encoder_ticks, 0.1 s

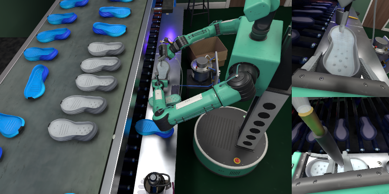R joints 41 40 -57 116 23 -64 42, 629 -122 834, 72 29 -64, 39 -92 2, 15. L joints 63 30 -101 88 -25 10 -94, 592 -44 722, 23 -89 -40, -97 -25 0, 97. Torso joints 572. Base. Camera 151 981 1920, 32 -53 -78, -92 -38 -11
2519,2502,1401,3367,2312,1325,2531,15,2763,2395,902,3049,1763,2157,976,97,572,0,0,2048

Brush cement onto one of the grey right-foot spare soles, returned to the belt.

2522,2567,1428,3388,2371,1350,2506,0,2762,2395,903,3049,1762,2157,975,91,572,0,0,2048
